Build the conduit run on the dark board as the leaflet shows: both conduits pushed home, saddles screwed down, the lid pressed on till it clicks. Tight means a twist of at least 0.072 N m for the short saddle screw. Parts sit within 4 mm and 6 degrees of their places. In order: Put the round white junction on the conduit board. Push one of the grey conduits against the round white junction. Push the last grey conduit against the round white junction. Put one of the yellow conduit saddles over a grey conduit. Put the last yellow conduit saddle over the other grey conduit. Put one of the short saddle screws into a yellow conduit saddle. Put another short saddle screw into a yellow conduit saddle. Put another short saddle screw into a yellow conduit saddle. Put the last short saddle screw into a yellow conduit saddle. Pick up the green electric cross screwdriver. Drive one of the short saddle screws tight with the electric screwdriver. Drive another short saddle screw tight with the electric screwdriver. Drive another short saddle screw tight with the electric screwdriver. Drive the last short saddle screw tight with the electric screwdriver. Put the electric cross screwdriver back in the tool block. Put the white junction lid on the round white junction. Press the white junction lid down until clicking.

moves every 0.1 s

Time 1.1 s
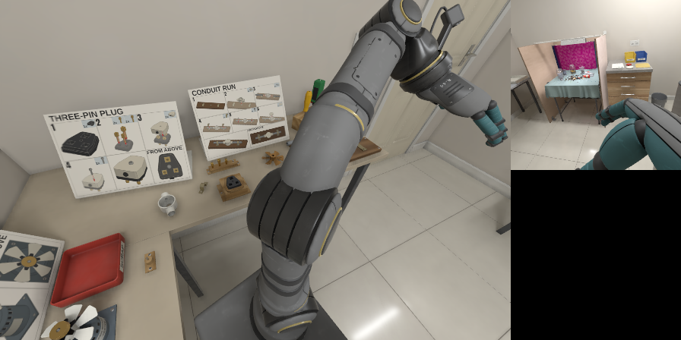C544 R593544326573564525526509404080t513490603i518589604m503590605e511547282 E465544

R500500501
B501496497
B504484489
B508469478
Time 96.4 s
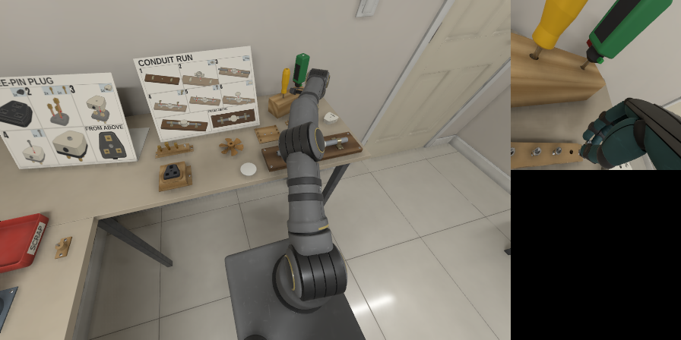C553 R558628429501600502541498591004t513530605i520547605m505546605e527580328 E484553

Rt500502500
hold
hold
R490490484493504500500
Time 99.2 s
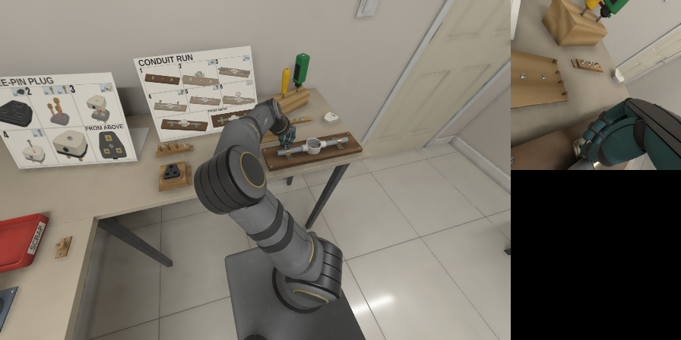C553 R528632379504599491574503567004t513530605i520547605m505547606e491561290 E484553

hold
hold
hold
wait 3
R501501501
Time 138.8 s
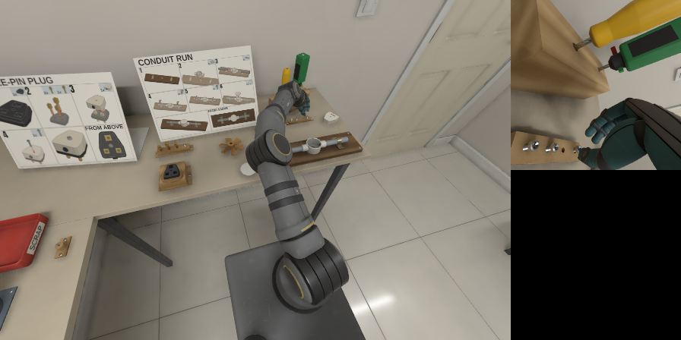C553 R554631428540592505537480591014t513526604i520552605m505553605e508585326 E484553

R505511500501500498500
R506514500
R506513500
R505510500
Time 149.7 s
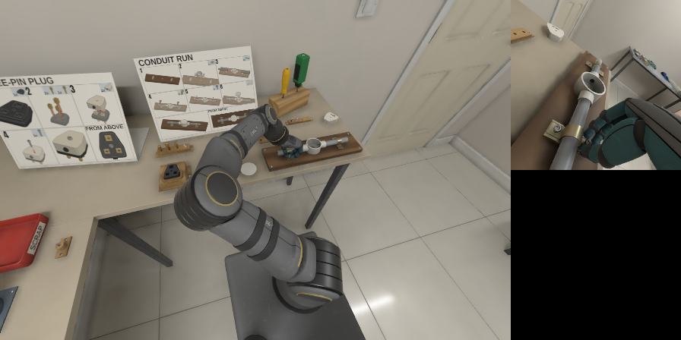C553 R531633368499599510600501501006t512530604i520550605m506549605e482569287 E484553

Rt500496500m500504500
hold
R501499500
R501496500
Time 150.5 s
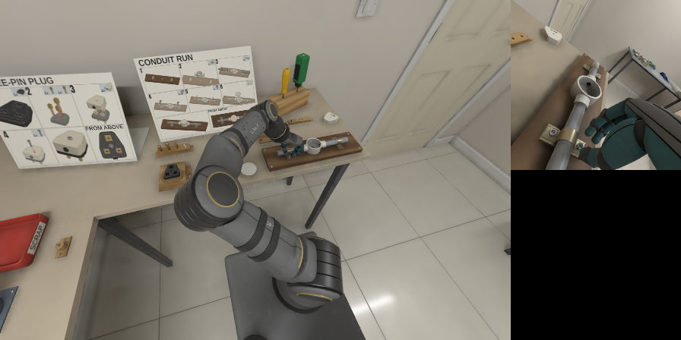C553 R531629367499599510600501500013t512526604i520553605m506553605e482568286 E484553

R500472501
R500479501
R501488501
hold
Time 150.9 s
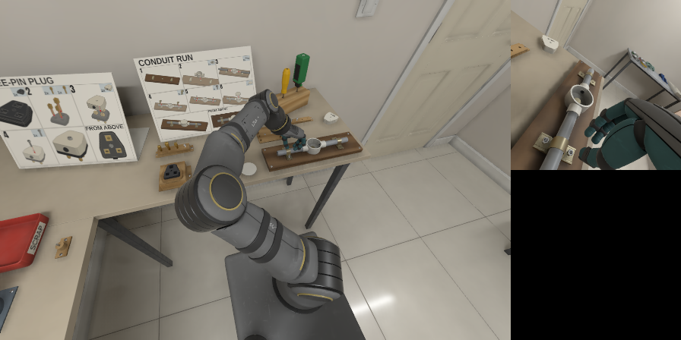C553 R531622368499599510600501501013t512526604i520552605m506553605e484566285 E484553

hold
hold
R505501517499493499500t500499500i500501500
R509503533498486499500
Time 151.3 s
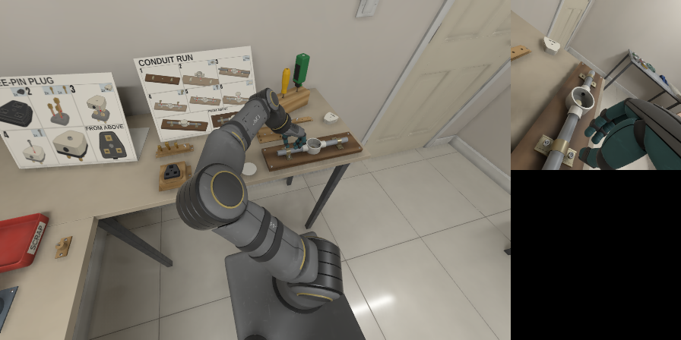C553 R532622370499600510600501504014t512526604i520552605m506553605e484566286 E484553

R513504547498480498500
R514504550498479499500
R514503551498478499500
R514503551499478499500
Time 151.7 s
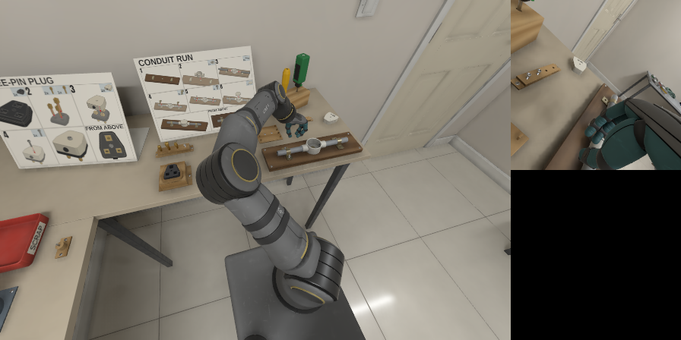C553 R535623384499600507597500524014t512525604i520553605m506553605e489566297 E484553

R513503551499478498500
R513503550499478498500
R513503550499477499500
R514503550499477499500
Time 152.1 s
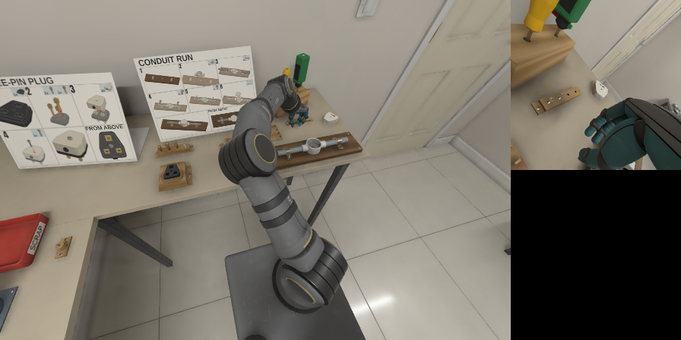C553 R539624400500600504588498547015t512525604i520553605m506553605e497569308 E484553

R514503551499477499500
R514503552499478499500
R514504552499478499500
R514503549499479499500
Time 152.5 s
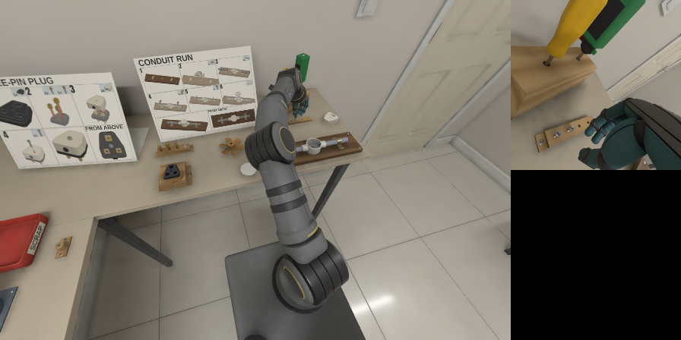C553 R544625419501600501572499570015t512525604i520553605m506553605e508574320 E484553

R510503535500484499500
hold
hold
R500499502
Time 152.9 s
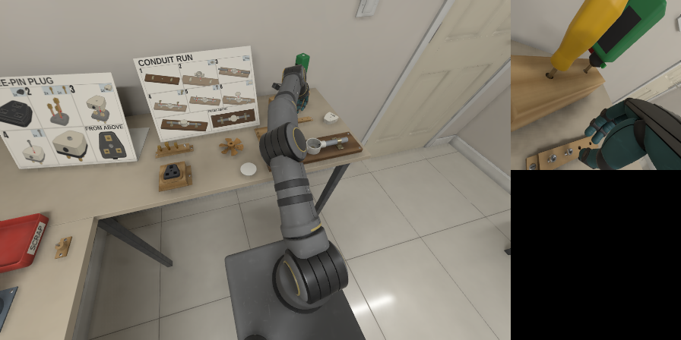C553 R546626425501600501564498577015t512525604i520553605m506553605e516579326 E484553

hold
hold
hold
R500511500
R500522499
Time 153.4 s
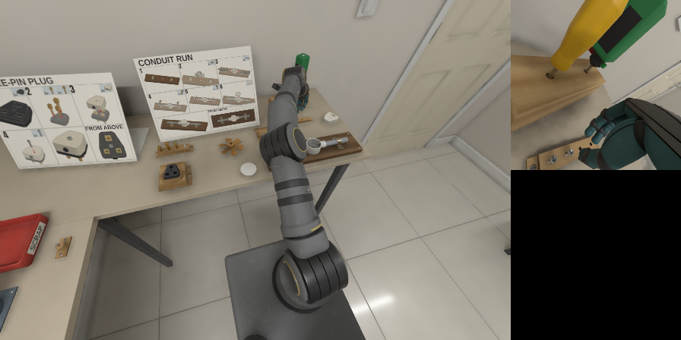C553 R546627426501600502563498577015t512525604i520553605m506553605e516580326 E484553

R499528499
R499526500
R500520500
R501514500
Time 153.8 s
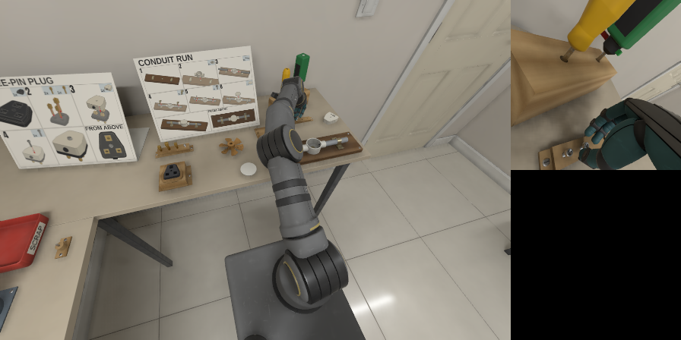C553 R546635425501600501563498577015t512525604i520553605m506553605e514581326 E484553

hold
R500503500
hold
hold
hold
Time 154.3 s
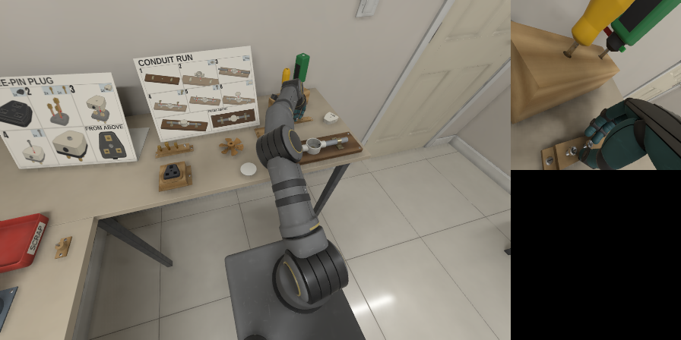C553 R546637425501600502563498577015t512525604i520553605m506553605e514582326 E484553

hold
hold
hold
R500499499
hold
hold
R500499500
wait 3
Rt501505500i500495500m500495500
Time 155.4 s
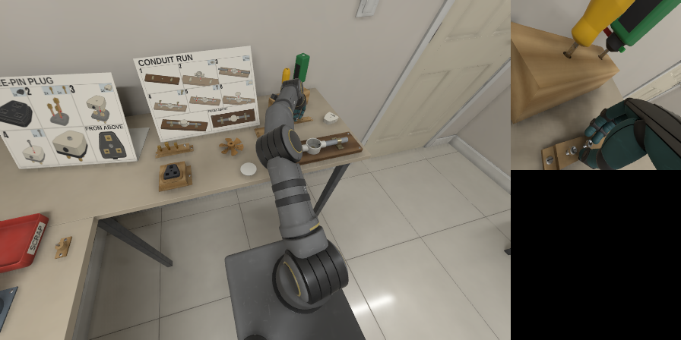C553 R545637425501600502563498577014t512526604i520553605m506553605e514582326 E484553

hold
Ri500495500m500495500
Rt500501500i500499500m500499500
Rt500501500i500499500
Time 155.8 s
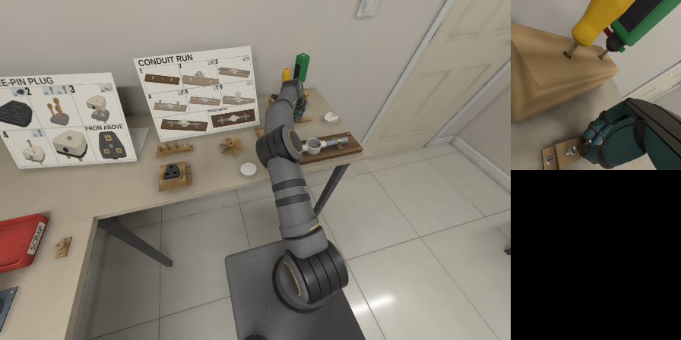C553 R545637425501600502563498577005t513530604i520548605m506548605e514582326 E484553

Rm500499500
hold
Ri500499500
R500498500
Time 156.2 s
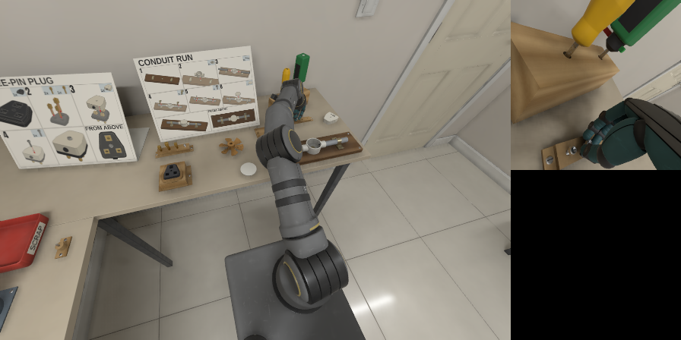C553 R545637425501600502563498577005t513530604i520547606m506547605e514582326 E484553

R500496500i500498500
R500492500t500501500m500499500
R501489500
R501483500t500502499
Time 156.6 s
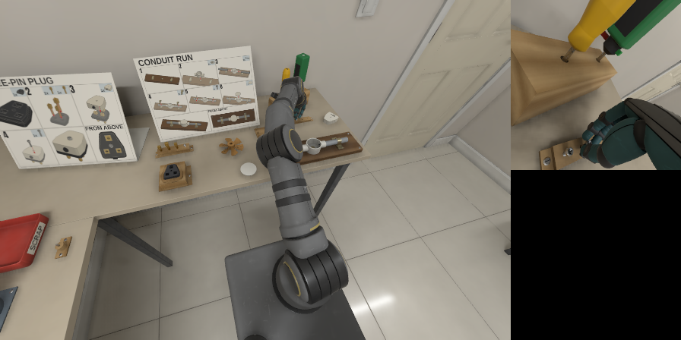C553 R545634425501600501563498577004t513530605i520546606m506547606e514581326 E484553

R501477500m500498499
R500478500
R501485500
Rm500499500
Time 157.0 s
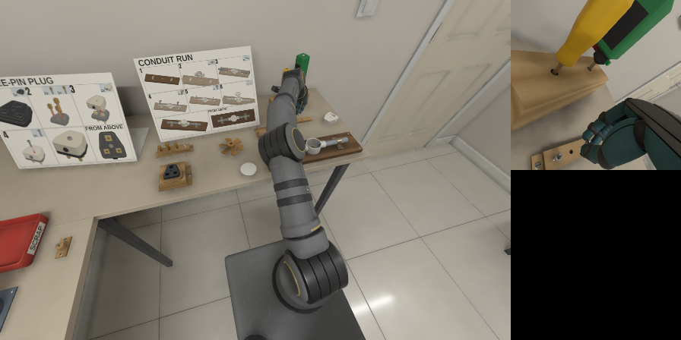C553 R545628425501600502563498577003t513530604i520546606m506546605e515580326 E484553

Rt500502500
hold
hold
R513491487498502500500e497491494
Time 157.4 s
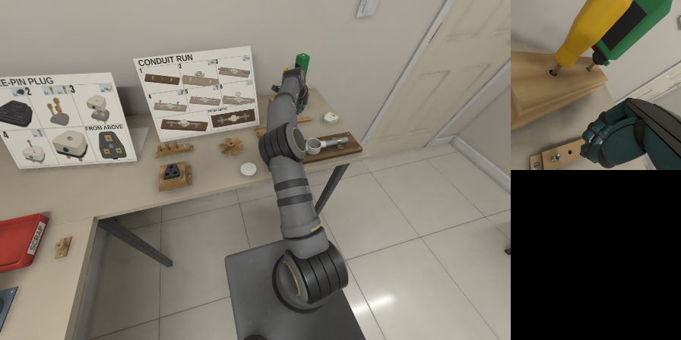C553 R546628425501600501563498577003t513530604i520546606m506546606e515579326 E484553

R527483473497504499500
R539480461496505499500t500501500
R544485456496505499500
R546493454496506499500
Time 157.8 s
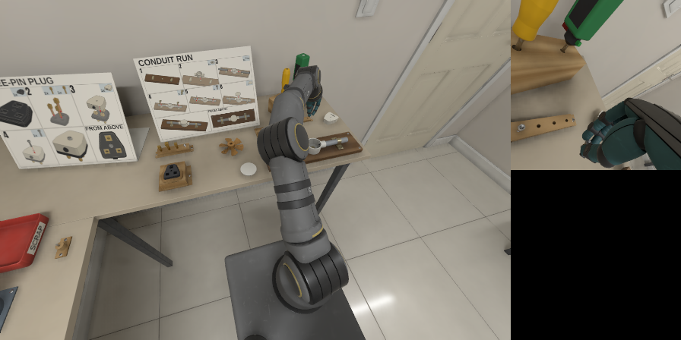C553 R556623415502600498567500574003t513530605i520546606m506546606e515572320 E484553

R545498455496506499500
R543502457496506498500
R540506460496505498500
R535513465496504499500
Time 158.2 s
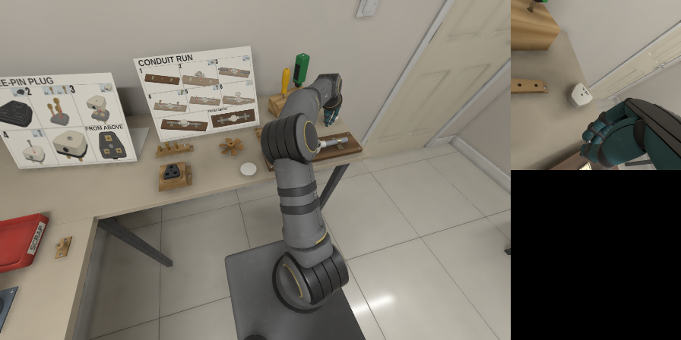C553 R570623401504600494572502570003t513530605i520546606m506546606e516564314 E484553

R529518470496504499500
R519515481
R510509490
hold
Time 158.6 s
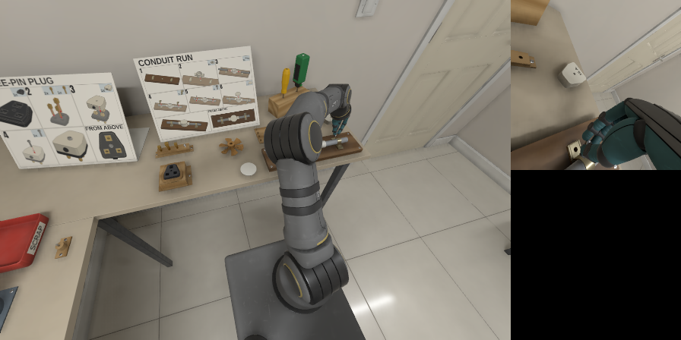C553 R578628393504599491574503567003t513530605i520546606m506546606e517562313 E484553

hold
hold
R501504500
R501507499
R501510499
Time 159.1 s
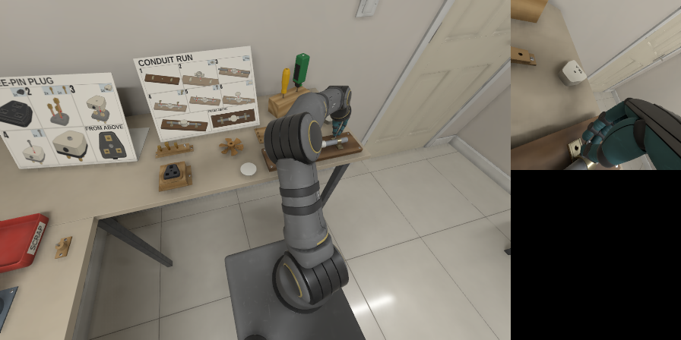C553 R579629392504599491574503567003t513530605i520546606m506546606e517563313 E484553

R501508500
R501506500
hold
hold
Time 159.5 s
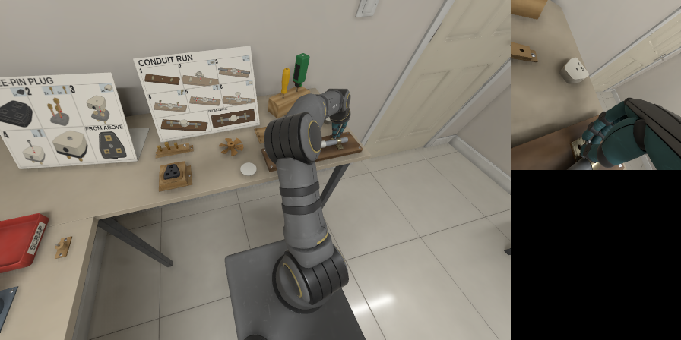C553 R579631392504599491574503567003t513530605i520546606m506546606e518563314 E484553

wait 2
R500500501
R500501501
R500503501
R500504500
R500503500
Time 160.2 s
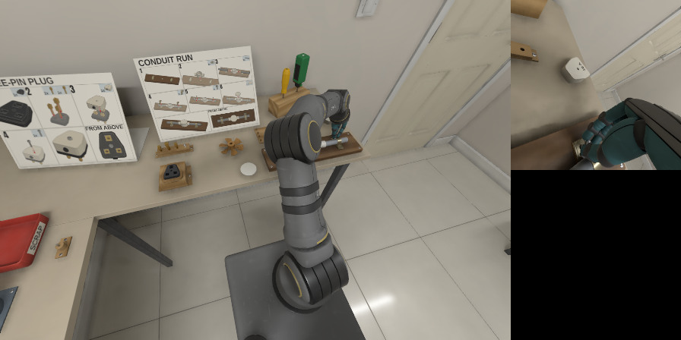C553 R579632393504599491574503567003t513530605i520546606m506546606e517564314 E484553

hold
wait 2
R500500500
R500501500
hold
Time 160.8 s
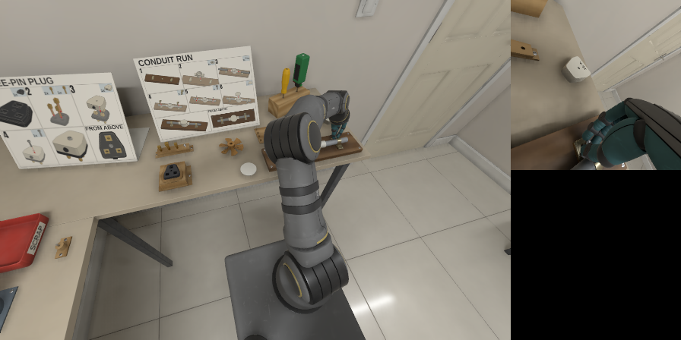C553 R579632393504599491574503567003t513530605i520546606m506546606e517564314 E484553

hold
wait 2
R500501500
Rt500501500m500499500
Rt500499500i500501500m500501500
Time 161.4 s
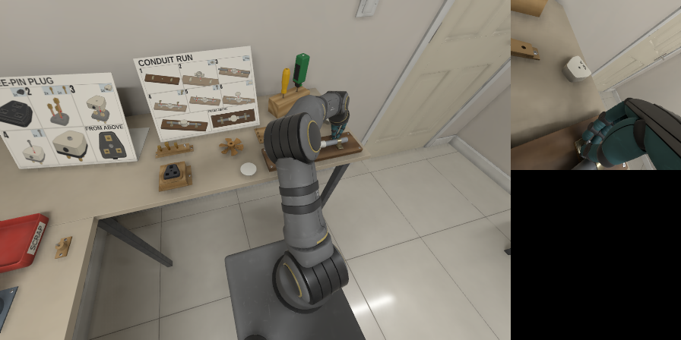C553 R579633393504599491574503567004t513530605i520546606m506546606e517564315 E484553

Rt500498500i500502500m500502500
Rt500498500i500503500m500503500
Rt500497500i500503500m500503500
Rt500496500i500504500m500504500
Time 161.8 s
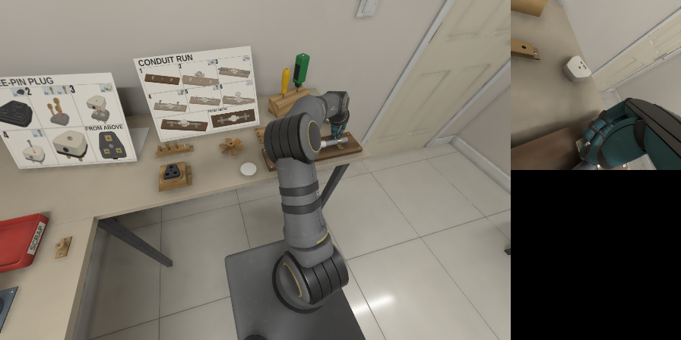C553 R579633393504599491574503567009t513527605i520549606m506550606e517564315 E484553

Rt500497500i500504500m500504500
hold
Ri500502500
R500499501
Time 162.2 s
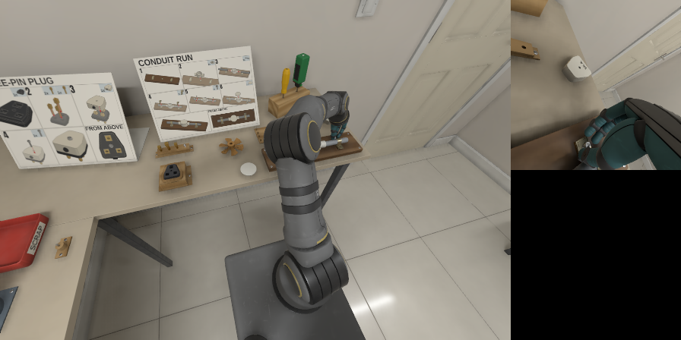C553 R579633393504599491574503567015t513525605i520553606m506553606e517564315 E484553

R500496501
R500491501t500501500
R500485501m500499500
R500480500
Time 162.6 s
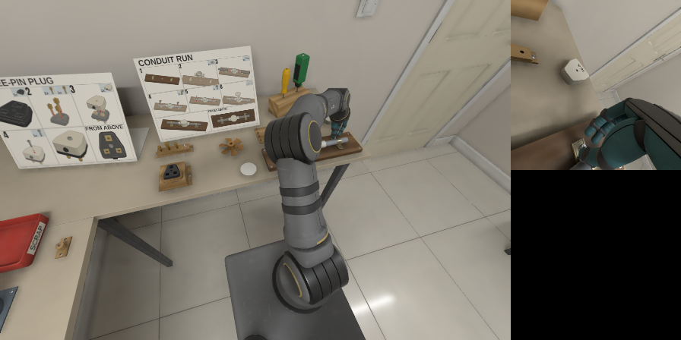C553 R578630393504599491574503567014t513526605i520553606m506553606e518563314 E484553

R501475500i500499500
R501473500
R501479500
hold
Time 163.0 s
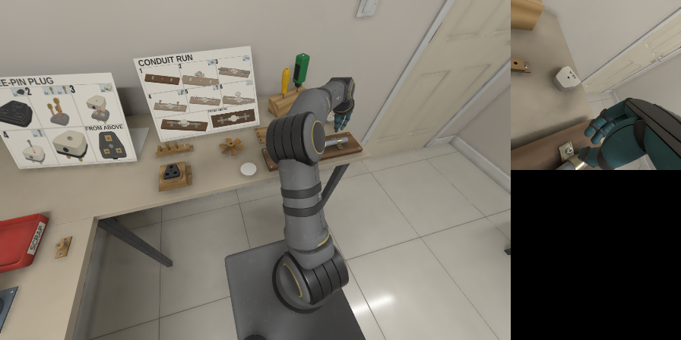C553 R579622393504599491574503567013t513526605i520552606m506552606e518561312 E484553

hold
hold
hold
R485501512501495501500t500499500i500501500m500501500
R470502524502491501500
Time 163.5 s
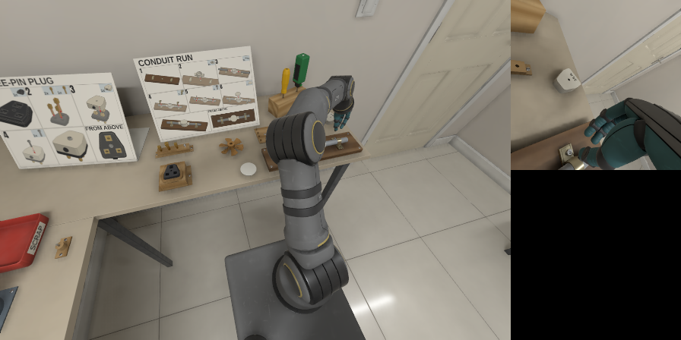C553 R577622394504600491572503569014t513526605i520552606m506553606e518561312 E484553

R457504534503487502500
R453504537504486502500e491510508
R453505537504486502500e492512509
R453505538504486502500
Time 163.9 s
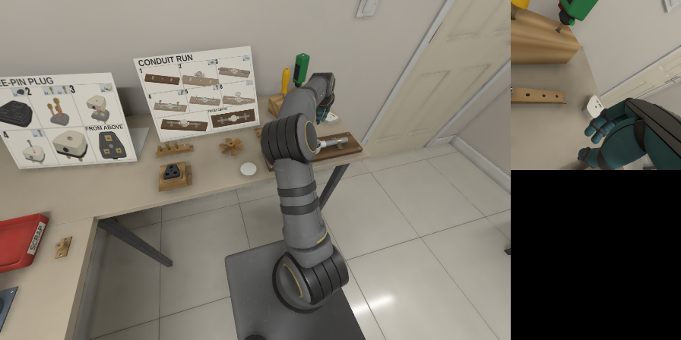C553 R561623406503600495561502579015t513525605i520553606m506553606e516564314 E484553

R452505538504486502500
R453504538504486502500
R453504538504486502500
R456504535503486502500
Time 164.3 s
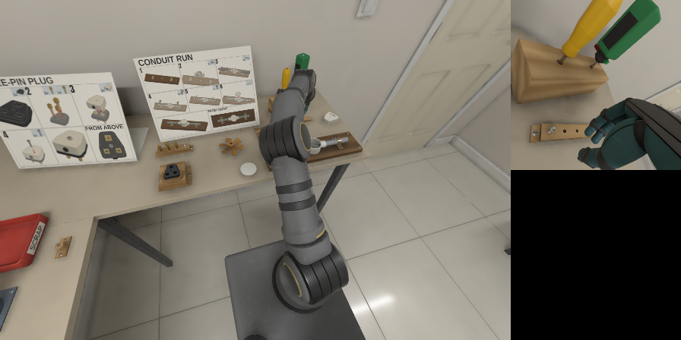C553 R546625419502600500548499588015t513525605i520553606m506553606e515569319 E484553

R468503525
R483502513502494501500
hold
hold
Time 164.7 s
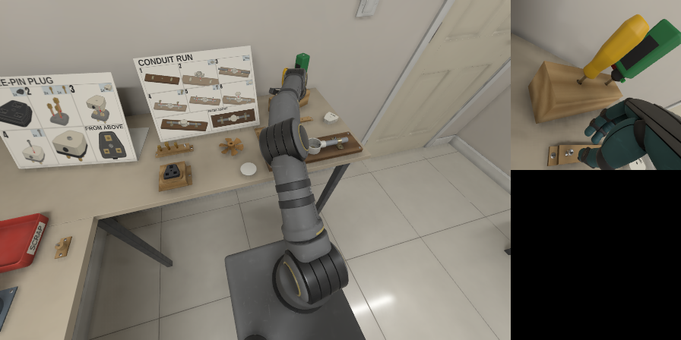C553 R539625424501600502541498591015t513525605i520553606m506553606e515573321 E484553

hold
hold
R500511500
R500522499
R500528499
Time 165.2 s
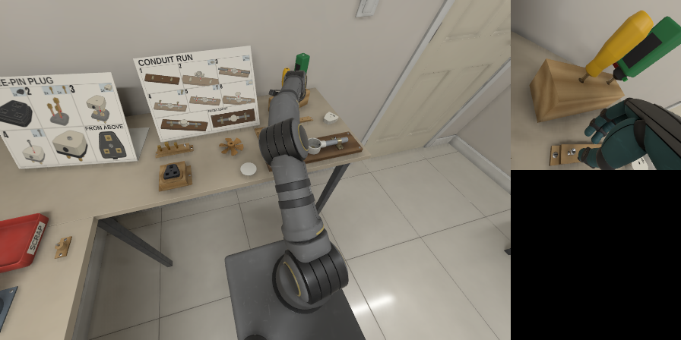C553 R539628424501600502541498591015t513525605i520553606m506553606e515573322 E484553

R500526500
R501520500
R501514500
hold
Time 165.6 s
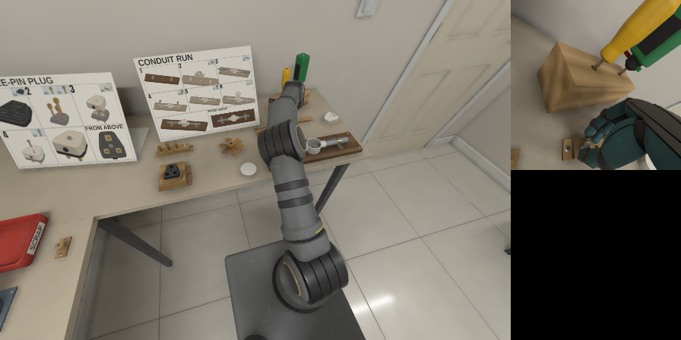C553 R539635424501600502541498591015t512525605i520553606m506553606e514575322 E484553

hold
hold
R500500500
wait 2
Rt500507500i500494500m500494500
Rt500503499i499498499m500498499
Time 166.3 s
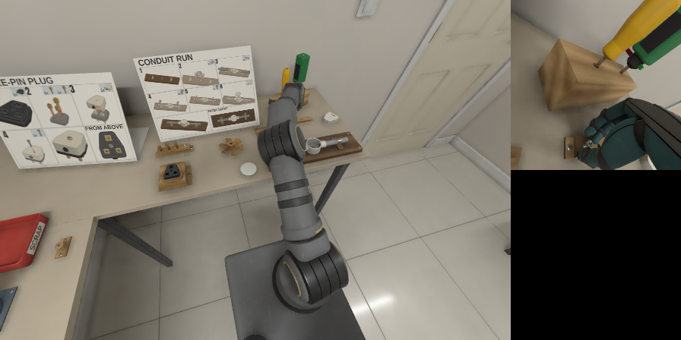C553 R539637424501600502541498591013t513526605i521552606m506552606e514575323 E484553

Rt500503500i499497500m500497500
Rt500502499i500498499m500498499
Ri500498500
Rt500501500i500499500m500499500
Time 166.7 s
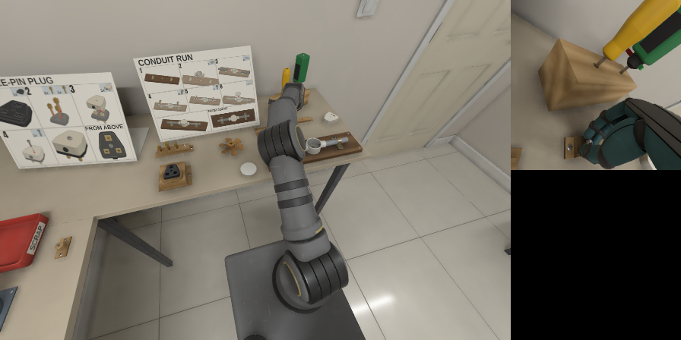C553 R539637424501600502541498591005t513530604i520548605m506548605e514575323 E484553

hold
hold
R500498500t500501500m499499500
R500496500
